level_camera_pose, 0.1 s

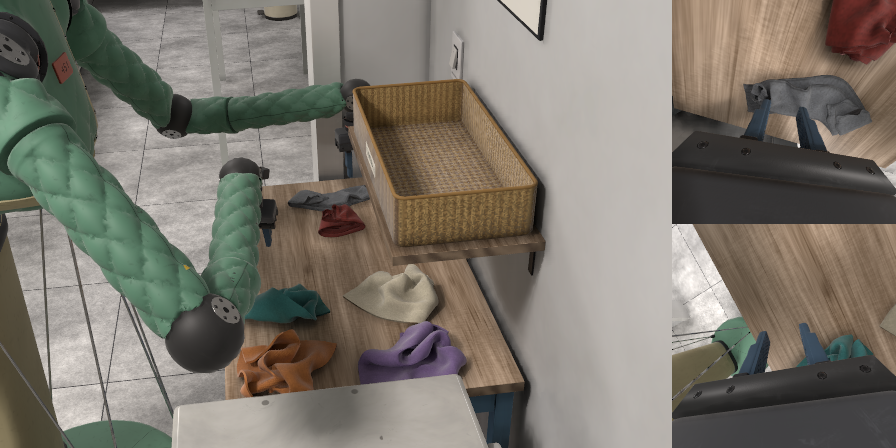R -207 970 1546, 4 93 38, 99 1 -13, 43. L 27 1008 1931, 1 100 0, -97 1 -26, 37. Base. Camera 1871, -2 52 86, 100 3 0
R448743636504593538599501487043 L507752733501600500403501474037 B500500500

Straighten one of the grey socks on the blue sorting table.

R448742636 L497751730500600500401500487040
